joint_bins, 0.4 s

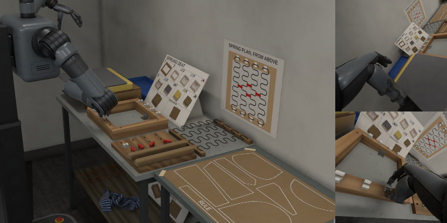R joints 28 35 -86 121 -6 -103 112, 366 -39 63, 1 -2 -100, 93 -38 2, 6, tips 18 30 123, 25 61 125, 6 45 63, -13 42 57. L joints -5 55 48 117 89 -95 -22, 431 490 392, 16 -7 -98, -86 49 -18, 96, tips 17 13 122, 29 -106 123, 6 -107 125, -18 -107 121. Torso joints 759. Base. Camera -582 -1996 960, 52 77 -38, 83 -56 1

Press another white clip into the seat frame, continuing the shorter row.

128 128 127 125 128 131 128 0 128 128 128 128 128 128 128 128 128 128 128 128 128 128 127 127 128 128 128 255 128 128 128 128 128 128 128 128 128 128 128 128 128 128 128 128
